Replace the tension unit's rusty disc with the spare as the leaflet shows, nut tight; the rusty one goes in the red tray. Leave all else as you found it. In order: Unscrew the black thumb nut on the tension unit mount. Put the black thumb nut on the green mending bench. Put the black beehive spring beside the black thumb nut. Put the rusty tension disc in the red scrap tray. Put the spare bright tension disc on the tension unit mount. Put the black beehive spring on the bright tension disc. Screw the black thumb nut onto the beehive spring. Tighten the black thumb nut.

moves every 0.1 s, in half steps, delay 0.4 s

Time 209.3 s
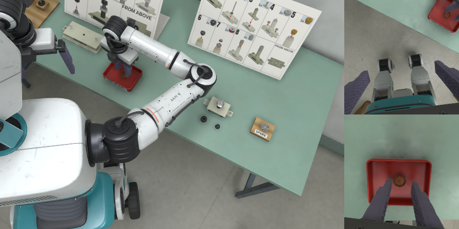C570 R470747386500600500580501439038e537690347 L421693352500600500599500513128e347636348

R596490459499512502500
R597490461498512499500
R597490461498512499500
R596490459498514499500
R596488459498514499500
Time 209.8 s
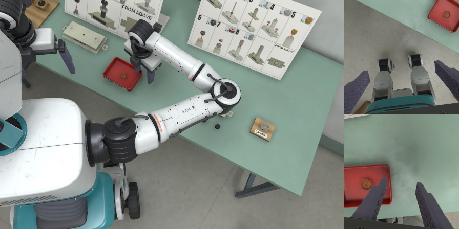C570 R492743377500600501574501432056e550683329 L422693352500600500599500513128e347636348

R596490459498512499500
R596490462500512500500e495458421
R596490462500512500500e491466426
R597490461500514500500e488470433
R596492459498514499500
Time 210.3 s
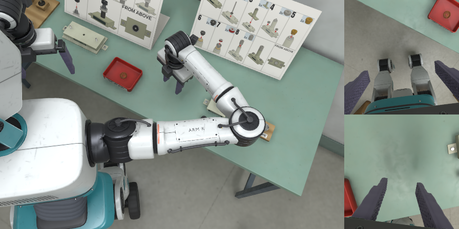C570 R521740366500600500564500423056e557664298 L422693352500600500599500513128e347636348

R596494459498512499500
R597498461498512499500
R597498461500512500500
R597500461501512498500
R597504461500514497500e494502481
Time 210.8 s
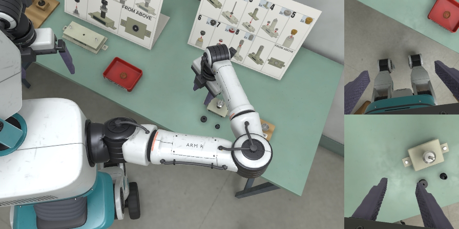C570 R545738356499600500555501416056e555657283 L422693352500600500599500513128e347636348

R594512461498514499500
R594518461498512499500
R594522461500512497500
R593524463500512497500
R585524467500512500500
